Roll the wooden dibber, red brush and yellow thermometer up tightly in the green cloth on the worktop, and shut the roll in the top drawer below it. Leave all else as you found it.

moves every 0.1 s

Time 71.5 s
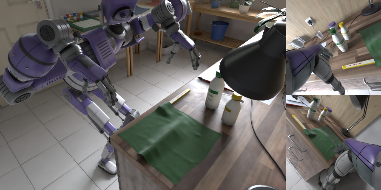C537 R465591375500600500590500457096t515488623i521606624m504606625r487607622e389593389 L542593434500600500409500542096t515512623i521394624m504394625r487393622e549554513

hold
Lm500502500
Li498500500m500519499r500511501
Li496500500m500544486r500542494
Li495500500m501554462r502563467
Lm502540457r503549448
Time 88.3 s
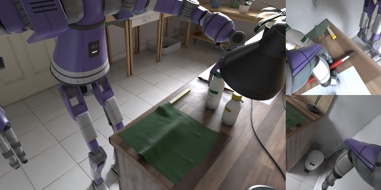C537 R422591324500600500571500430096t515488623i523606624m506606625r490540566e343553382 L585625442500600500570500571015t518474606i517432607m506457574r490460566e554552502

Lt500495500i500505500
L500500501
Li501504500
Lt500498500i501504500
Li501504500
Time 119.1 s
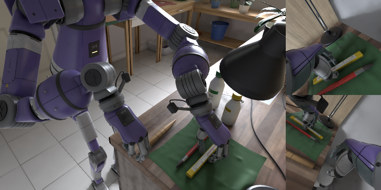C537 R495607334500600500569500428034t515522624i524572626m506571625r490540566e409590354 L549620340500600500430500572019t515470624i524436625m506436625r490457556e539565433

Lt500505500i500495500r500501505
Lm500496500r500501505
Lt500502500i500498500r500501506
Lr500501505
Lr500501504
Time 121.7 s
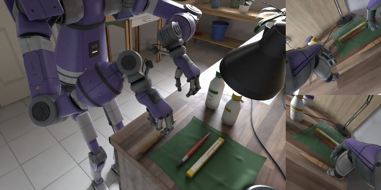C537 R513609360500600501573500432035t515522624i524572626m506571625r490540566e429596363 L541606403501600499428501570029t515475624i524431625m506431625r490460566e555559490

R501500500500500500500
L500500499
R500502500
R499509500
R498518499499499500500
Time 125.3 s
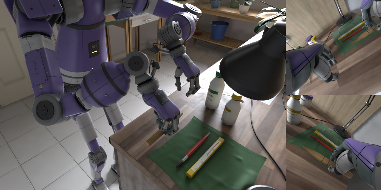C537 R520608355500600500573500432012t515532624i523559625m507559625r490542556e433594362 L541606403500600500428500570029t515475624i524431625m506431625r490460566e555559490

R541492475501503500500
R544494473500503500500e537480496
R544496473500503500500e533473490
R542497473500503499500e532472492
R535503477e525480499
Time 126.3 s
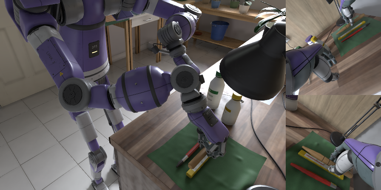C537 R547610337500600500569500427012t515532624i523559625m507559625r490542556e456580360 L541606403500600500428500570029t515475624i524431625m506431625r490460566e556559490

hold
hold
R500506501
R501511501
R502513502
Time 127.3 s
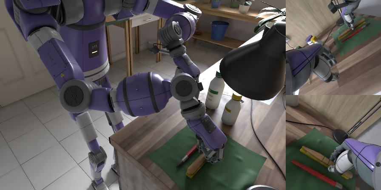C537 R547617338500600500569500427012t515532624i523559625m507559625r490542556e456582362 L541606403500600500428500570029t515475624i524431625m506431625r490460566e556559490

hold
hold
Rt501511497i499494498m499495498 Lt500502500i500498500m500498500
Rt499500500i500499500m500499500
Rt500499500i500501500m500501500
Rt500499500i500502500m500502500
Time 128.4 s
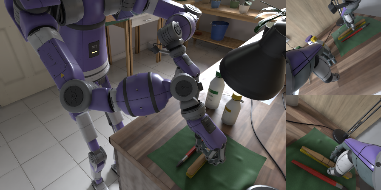C537 R547617338500600500569500427029t515524625i523568626m507568625r490541561e456582362 L541606403500600500428500570033t515477624i524429625m506429625r490460566e556559490

Rr500499506
hold
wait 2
Rr500500501
R500499500
hold
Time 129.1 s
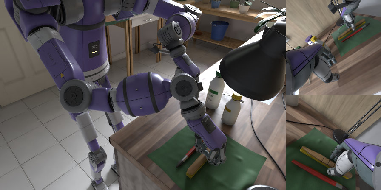C537 R547617338500600500569500427030t515524625i523569626m507569626r490540566e456582362 L541606403500600500428500570033t515477624i524429625m506429625r490460566e556559490

R500497500
R500492500
R500484500
R500477500
R491477502500500499500
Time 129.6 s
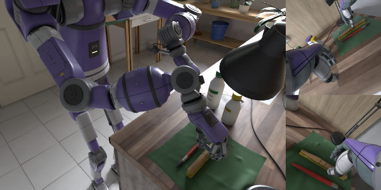C537 R547610338500600500569500427030t515524625i523569626m507569626r490540566e456580361 L541606403500600500428500570033t515477624i524429625m506429625r490460566e556559490

R475481504501500498500
R459493506502500498500e464515488 L501501489
R451501508503499498500e455518489 L505503469499501501500
R447508509503499498500 L508506453498502502500
R447510508503500498500 L509507448498502502500
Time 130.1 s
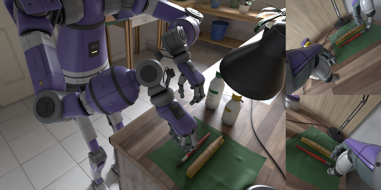C537 R525608342505600503569499428030t515524625i523569626m507569626r490540566e438588356 L543608390498600498429499571033t515477624i524429625m506429625r490460566e556561481

R458508507502500499500 L509506448497502502500
R478503504 L509505448497502502500
L508504459e496502468
R500501500 L505502479
L502500494499500500500
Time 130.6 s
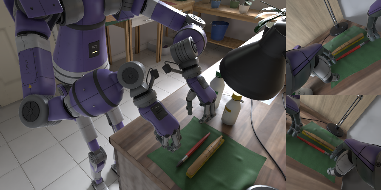C537 R517609344506600504569499428030t515524625i523569626m507569626r490540566e427591356 L546610371495600496431499572033t515477624i524429625m506429625r490460566e554564464

L500500501
hold
hold
R502511498500500499500t500499500i500502500m500502500 L502510498499500499500
R503521496t500498500 L503520496498500498500
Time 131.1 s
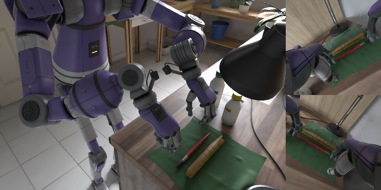C537 R517612343506600504569499428031t515524625i523570626m507570626r490540566e427591356 L546612371496600495431501572033t515477624i524429625m506429625r490460566e553564464

R502523497 L502523497
R502518498499500499500 L502518498498500499500
R501515499 L501515499
R500513500 L500513500
R500508500 L499508500
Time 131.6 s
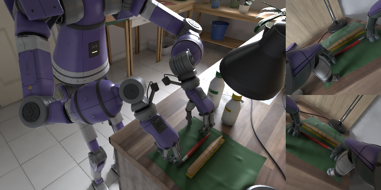C537 R518620342507600504569498428034t514522625i523571626m507571626r490540566e425594359 L547620370497600493431503572033t515477624i524429625m506429625r490460566e551569465

hold
Rt501500500
Lt501501501
Rt501504500i500496500m500497500 Lt501499501i500502500m500502500
Rt501506500i500494500m500494500 Lt501497500i500504500m500504500
Ri500494500 Lt501496500i500504500m500504500
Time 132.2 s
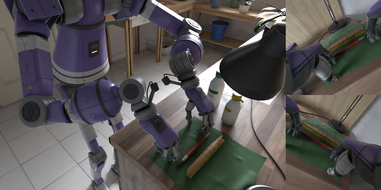C537 R518620343507600504569498428026t515525625i523566626m507567626r490540566e425594359 L547620370497600493431503572028t514475624i524432625m506432625r490460566e551569465

R500504500t501506500i500494500m500494500 Lt501496500i500505500m500505500
Rt500505500i500494500m500494500 Li500505500m500504500
Rt500505500i500494500m500494500 Lt500496500i500505500m500505500
Rt500505500i500493500m500494500 Lt500496500i500505500m500505500
Rt500506500i500493500m500494500 Lt500495500i500505500m500505500
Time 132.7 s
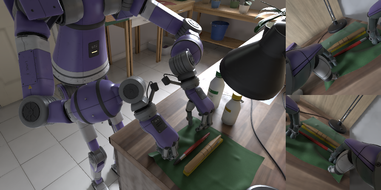C537 R518620343507600504569498428011t515532625i524557626m507559626r490540566e425594359 L547620370497600493431503572018t515472624i524440625m506439625r490460566e551569465

Rt500506500i500493500m500494500 Lt500495500i500505500m500505500
Rt500506500i500493499m500494500 L501503500t500495500i500505500m500505500
Rt500506500i500493498m500494500 Lt500495500i500505500m500505500
Rt500507499m500494499 Lt500495500i500506500m500505500
Rt500508499m500494499 L501504500t500495500i499506500m500505500
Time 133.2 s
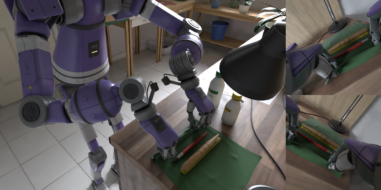C537 R518620343507600504569498428000t515537625i524549625m507551626r490540566e425594359 L547620370497600493431503572005t515466624i524447626m506446625r490460566e551569465

Rt500507498m499498499 Lt500495500i499506499m500505500
Rt500511497i498496499m499496498r500501498 Lt500494500i500505499m500505500
Rt501516495i497493498m499494497r500500497 Lt500494500i500503499m500505500
R500504499t501516495m499493497r500500497 Lt500493499
Rr500500497 Lt500492499
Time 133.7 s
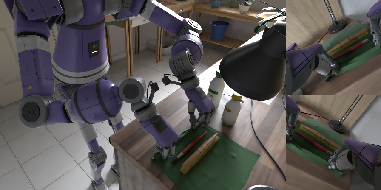C537 R518620343507600504569497428000t515538626i524549625m506550626r490540563e425594359 L547620370497600492431503572000t515461625i524453625m506452626r490460566e551569465

Rr500500497
Rr500500497 Lt500493497i499502499m500503498
Rr500500497 L501504500t501488496i499504499m499505498r500500498
Rr500501497 Lt501485495i498505498m499507497r500500497
Rr500501497 Lt501485495r500500497
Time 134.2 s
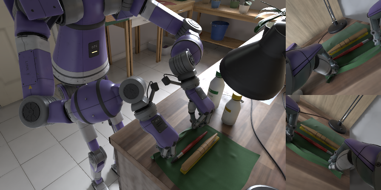C537 R518620343507600504569497428000t515538626i523549625m506550626r490541558e425594359 L547620370497600492431503572000t515459625i524453625m506453626r490460563e551569465

R499505499 Lr500500497
Rr500501498 Lr500500497
hold
R499504499r500502499 Lr500499497
hold
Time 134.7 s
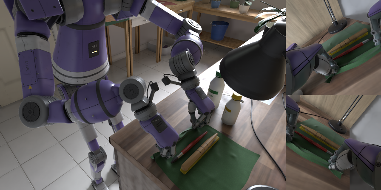C537 R518620343507600504569498428000t515538626i523549625m506550626r490543555e425594359 L547620370497600492431504572000t515459625i523453624m506453626r490459559e551569465

R499505499 Lr500499497
Lr500499498
hold
Lr500499499
L500505501
R499504499
hold
R499505499 L501504501
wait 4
R499502500 L500502501
R499500500 L500500501
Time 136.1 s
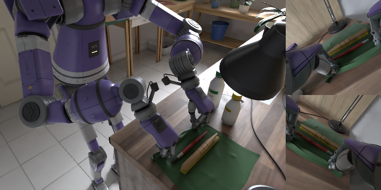C537 R518620343507600504569498428000t515538626i523549625m506550626r490544555e425594359 L547620370497600492431503572000t515459625i523453625m506453626r490457556e551569465

R499497500 L500498501
R499495500 L500496502
R499494501 L500494502
R499495501 L499494501
R500497500
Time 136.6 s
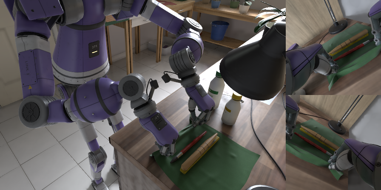C537 R518618343507600504569498428000t515538626i523549625m506550626r490544555e425594358 L547617370497600493431503572000t515458625i524453625m506453626r490457556e552568465

R500499500
hold
Lt500499500i500497501m500496500r500500501
Lr500501504
Lr500502506
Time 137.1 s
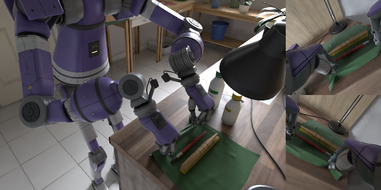C537 R518617343507600504569498428000t515538626i523549625m506550626r490544555e425594358 L547617370497600493431503572000t515458625i524450626m506450626r490458559e552568465

Lt500497499i500501499m500500499r500502506
Lt500498499i500501499r500501504
L500500500t500497499
Lt500496498i499502499m500501499
Lm500502499r500500499
Lr500500498
Lt500496499
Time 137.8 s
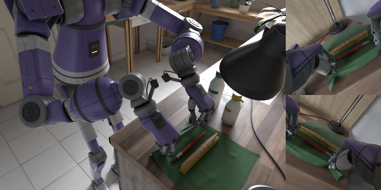C537 R518617343507600504569498428000t515538626i523549625m506550626r490544555e425594358 L547617370497600493431503572000t515457624i524449625m506450625r490459562e552568465

Lr500499498
hold
R497500503500500501500 L497501503501500500500
R493500506 L493501507502500501500
R491500509501500501500 L491500509m500501500
R490500509501501502500 L491500509501500501500t501497499
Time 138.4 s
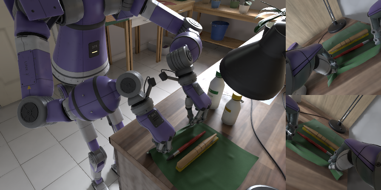C537 R515617346506600504569499428000t515538626i523549625m506550626r490544555e424594359 L544617373496600494431501572000t515457624i524449625m506450625r490458561e552569466

R488500512 L488500511501500501500
R485501515 L485500514
R482501517 L482500517
R481500517 L481500518e501501510
R481500518 L481500518e501500509
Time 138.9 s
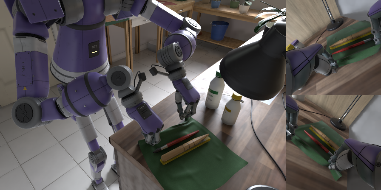C537 R506617354505600504569500427000t515538626i523549625m506550626r490544555e418596361 L536617381495600495431500572000t515457624i524449625m506450625r490458561e552570471

R482500518 L482500517
R484500516 L483501516t500497498
R486501514 L485501514
R488501512 L488500511
R490500509 L490500509i500501500
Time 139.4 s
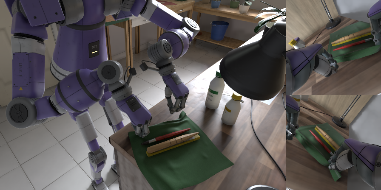C537 R500617361505600504569500427000t515538626i523549625m506550626r490544555e411598363 L529617388495600495431500572000t515458624i524450625m506450625r490458561e551571475

R494500505 L494501506
hold
Lt500497499
Li499502499
hold
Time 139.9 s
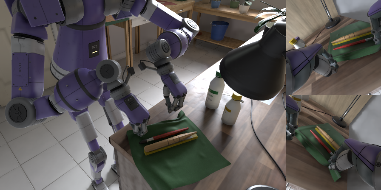C537 R498617362505600504569500427000t515538626i523549625m506550626r490544555e410599364 L527617389495600495431500572000t515458624i524450625m506450625r490458561e551572475

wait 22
Lm499500500
Li500501500
hold
hold
hold
Lt501497499i499502499m501501499
hold
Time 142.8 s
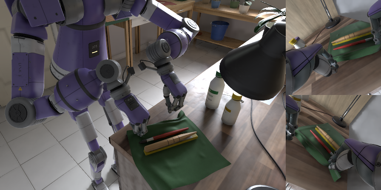C537 R498617362505600504569500427000t515538626i523549625m506550626r490544555e410599364 L527617389495600495431500572000t515457623i524450625m505450625r490458561e551572475

hold
hold
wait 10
L501494499t500498499i500501500m499500500
L502489497500501500500t500504500i501496501m500495501r500501502
L506489491500507500500t500512501i501488501m500487501r500501504
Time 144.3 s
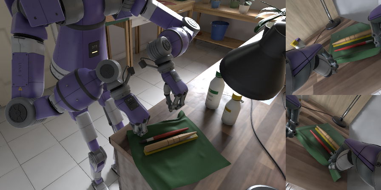C537 R498617362505600504569500427000t515538626i523549625m506550626r490544555e410599364 L528614389495600495432500573000t515459623i525447626m505447625r490459562e552571475

L509493486500513500500t500516501i500486500m501484501r500501505
L512497483499516500500i500486500
L512499482499518500500i499493500m500494500e506487500
L512502482499518500500i499498500
L511505484499516500500
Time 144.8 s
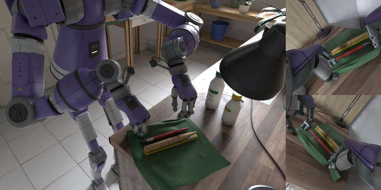C537 R498617362505600504569500427000t515538626i523549625m506550626r490544555e410599364 L534614380494600496457501590026t515474624i524433626m506433626r490460566e554565474

L507510490499510500500t499500500i500501499
L503513495t500499500
L500515499499501500500
L500514500
L500509500
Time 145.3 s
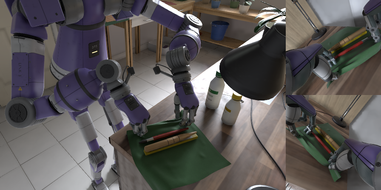C537 R498617362505600504569500427000t515538626i523549625m506550626r490544555e410599364 L535620377494600495463502593025t515473624i524434625m506433625r490460566e554567474

hold
Lm501500500
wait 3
Lm500499500
Lm500501500
Lt500496500i500504500m500505500
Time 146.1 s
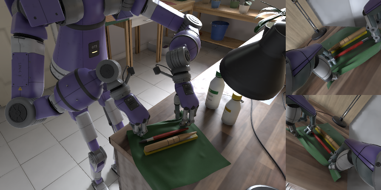C537 R498617362505600504569500427000t515538626i523549625m506550626r490544555e410599364 L535620377494600495463502593024t515473624i524434625m507434625r490460566e553567474

hold
L500504501t500496500i500504500m500505500
Lt500496500i500504500m500505500
Lt500496500i500504500m500505500
Lt500496500i500505500m500505500
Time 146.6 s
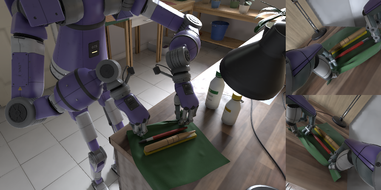C537 R498617362505600504569500427000t515538626i523549625m506550626r490544555e410599364 L535620377494600495463502593012t515468624i524441625m507442625r490460566e553567474

Lt500496500i500505500m500505500
Lt500495500i500505500m500505500
Lt500495500i500505500m500505500
Lt500495500i500505500m500505500
Lt500495500i500505500m500505500
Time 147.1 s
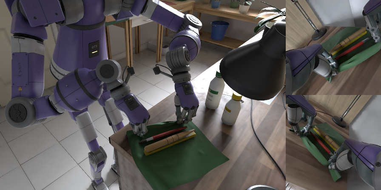C537 R498617362505600504569500427000t515538626i523549625m506550626r490544555e410599364 L535620377494600495463502593000t515462625i524448626m507449625r490460566e553567474

Lt500495500i500505499m499505500
Lt500494500i499505499
Lt500493498m499503499
L500504502t501488496i498506498m500505497r500500498
Lt501484494i497508497m499507496r500500497
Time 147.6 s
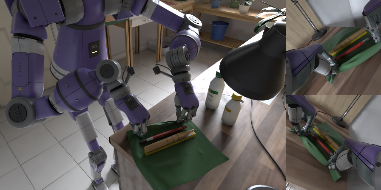C537 R498617362505600505569500427000t515538626i523549625m506550626r490544555e410599364 L535620377494600495463502593000t515462625i525450626m507450626r490460565e553567474

Lr500500497
Lm499507497r500500497
L500504501r500500497
Lr500500497
Lr500500497
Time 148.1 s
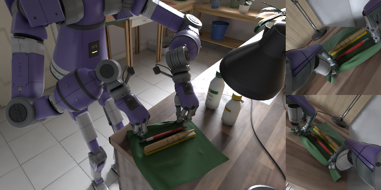C537 R498617362505600504569500427000t515538626i523549625m506550626r490544555e410599364 L535620377494600495463502593000t515462625i524450626m506451625r490460560e553567474

Lr500499497
hold
Lr500499498
Lr500499498
L500505501
Lr500499499
L500504502
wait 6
L500500501
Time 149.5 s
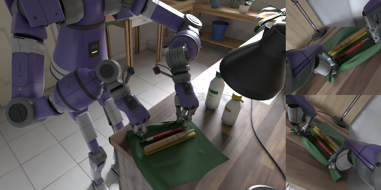C537 R498617362505600504569500427000t515538626i523549625m506550626r490544555e410599364 L535620377494600495463502593000t515462625i524450626m506451625r490457556e553567474

L500499502
L500498502
L500496502
L500494501
L500494500
